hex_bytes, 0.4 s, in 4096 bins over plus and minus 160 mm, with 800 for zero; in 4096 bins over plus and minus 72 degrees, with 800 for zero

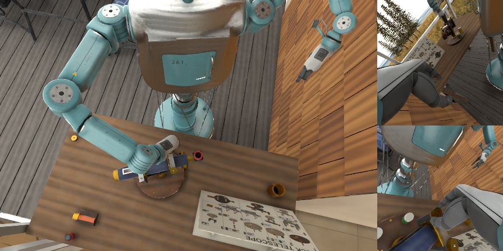R -54 888 224, -1 100 0, 76 1 65, 14, tips 15 25 124, 16 65 125, 6 43 75. L 481 817 525, 0 100 0, 56 0 83, 33, tips 15 -14 124, 15 -80 125, 6 -44 74. Base. Camera 1122, 2 94 34, 100 -2 0

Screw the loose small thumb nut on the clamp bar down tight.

7FB7FA80B7FD7F7C39FFF80B89B7D581C7637D18018027CB800800800800800800A6F800800800800800800800800800800800800
